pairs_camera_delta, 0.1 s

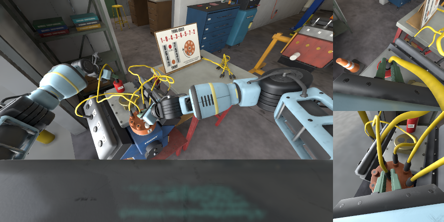R -125 16 548, -70 13 71, 43 -71 55, 14. L -337 -228 730, 30 -10 95, 91 33 -25, 15. Base. Head 0 52. Camera 1415, 0 -62 -79

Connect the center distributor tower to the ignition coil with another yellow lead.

R: position x=+0 y=-1 z=-2 rotation rx=+0.0 ry=+0.2 rz=-0.2 grip=-14 | L: position x=+0 y=-1 z=-2 rotation rx=-0.3 ry=-0.2 rz=+0.1 grip=-15 | base forward=+0 left=+0 turn_left=+0.0
